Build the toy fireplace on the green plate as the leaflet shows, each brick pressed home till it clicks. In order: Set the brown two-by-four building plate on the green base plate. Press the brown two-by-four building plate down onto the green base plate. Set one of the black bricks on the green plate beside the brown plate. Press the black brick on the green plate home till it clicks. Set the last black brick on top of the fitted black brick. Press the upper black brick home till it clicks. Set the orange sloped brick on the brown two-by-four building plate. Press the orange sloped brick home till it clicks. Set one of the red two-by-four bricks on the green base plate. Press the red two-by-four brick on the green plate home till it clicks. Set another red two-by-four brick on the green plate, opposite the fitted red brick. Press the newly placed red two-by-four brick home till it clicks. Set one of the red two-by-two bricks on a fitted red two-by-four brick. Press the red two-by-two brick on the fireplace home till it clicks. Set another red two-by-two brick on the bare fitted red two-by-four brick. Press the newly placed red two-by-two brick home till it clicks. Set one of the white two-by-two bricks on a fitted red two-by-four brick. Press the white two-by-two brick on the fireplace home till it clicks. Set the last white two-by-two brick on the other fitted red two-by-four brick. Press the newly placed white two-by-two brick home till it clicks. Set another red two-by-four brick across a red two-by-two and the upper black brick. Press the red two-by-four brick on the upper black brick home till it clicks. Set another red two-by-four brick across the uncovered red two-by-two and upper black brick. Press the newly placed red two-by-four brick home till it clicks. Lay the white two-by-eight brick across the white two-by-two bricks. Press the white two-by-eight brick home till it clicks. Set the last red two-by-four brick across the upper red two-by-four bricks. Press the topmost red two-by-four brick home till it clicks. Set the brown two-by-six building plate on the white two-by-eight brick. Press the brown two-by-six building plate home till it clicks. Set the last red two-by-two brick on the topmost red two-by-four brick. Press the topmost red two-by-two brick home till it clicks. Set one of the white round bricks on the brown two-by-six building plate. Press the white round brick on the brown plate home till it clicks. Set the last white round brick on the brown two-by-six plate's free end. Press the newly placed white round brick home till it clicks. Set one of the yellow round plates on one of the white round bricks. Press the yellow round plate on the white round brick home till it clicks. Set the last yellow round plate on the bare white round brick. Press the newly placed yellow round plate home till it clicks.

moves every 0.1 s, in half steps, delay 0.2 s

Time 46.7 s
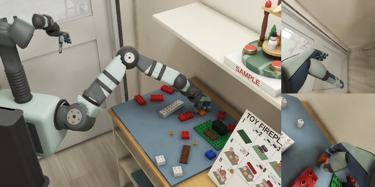C538 R556761549500600500583500555028t513518605i521558606m505559606r492534555e478675531 L394711621500600499473499404081t513510603i518411604m503411605r489410602e330654559

R498492498500502500500t501517496i499491498m500492498
R498484494500506500500i499490498r500500498
R500474482500520500500r500500498
R502466468500536500500r500500498
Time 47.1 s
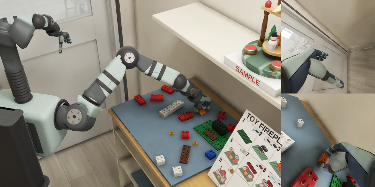C538 R556760549500600500584500555027t513520604i520559605m506559605r492534552e478675531 L394711621500600499473499404081t513510603i518411604m503411605r489410602e330654559

R504458454500554498500
R505454442500568498500r500500498
R507456438500572498500
R509458438500574500500
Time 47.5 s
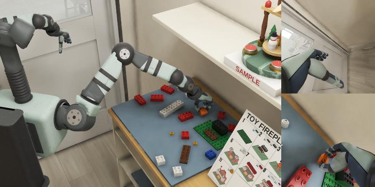C538 R557755544500600500593500537027t512519604i520558605m506559605r492534550e472671532 L394711621500600499473499404081t513510603i518411604m503411605r489410602e330654559

R509464438500574500500t502517496i499491498r500501498
R507470438500572498500
R507482438500574498500
R507492438500574498500
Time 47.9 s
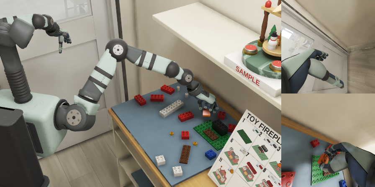C538 R559746531499600500599501483027t512519604i520558605m506559605r492534549e468668533 L394711621500600499473499404081t513510603i518411604m503411605r489410602e330654559

R507508442500568500500r499501499
R508524448500560500500
R506540462500544500500
R502548476500528500500
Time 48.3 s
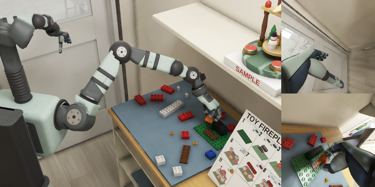C538 R561744517500600500570500429027t513519604i521558605m506559605r492535547e472672534 L394711621500600499473499404081t513510603i518411604m503411605r489410602e330654559

R498540488498512498500
R496528498
R496516500500500500500
hold
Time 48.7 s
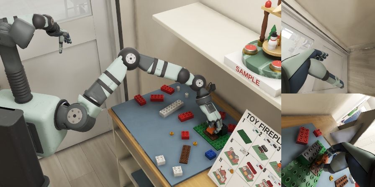C538 R563753511500600500552500414027t513519604i521558605m506559605r491536546e479679534 L394711621500600499473499404081t513510603i518411604m503411605r489410602e330654559

R498498498
hold
hold
R496500502502502500500t503517496m499492498
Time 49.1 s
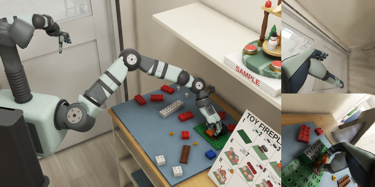C538 R562756511500600500551500414027t513519604i521558605m506559605r491536546e479680534 L394711621500600499473499404081t513510603i518411604m503411605r489410602e330654559

R496502504504504502500
R496502500
R496504496
R496504494
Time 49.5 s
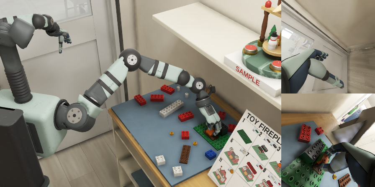C538 R562756512499600502550502413027t514519604i521558605m505559605r491536546e480680533 L394711621500600499473499404081t513510603i518411604m503411605r489410602e330654559

R496502494
R498506496
R498508496
Re502510506
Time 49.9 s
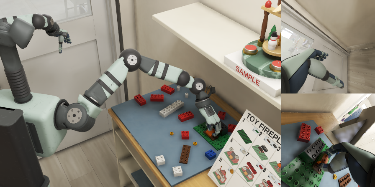C538 R562757511499600502550502413026t514519605i520558605m505558605r491536546e480680533 L394711621500600499473499404081t513510603i518411604m503411605r489410602e330654559

hold
hold
hold
Rt501513497i499494498m500495498
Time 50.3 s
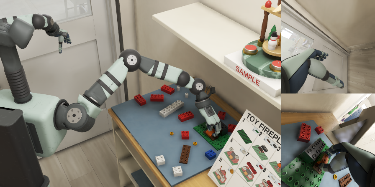C538 R562757511499600502550502413026t514519605i520558605m505558605r491536546e480681534 L394711621500600499473499404081t513510603i518411604m503411605r489410602e330654559

Rt500504499i500498499m500498499
Rt500499500i500501500m500501500
R498504498
Ri500501500m500501500
Rt501500500i500502500m500502500
Rt500498500i500503500m500503500
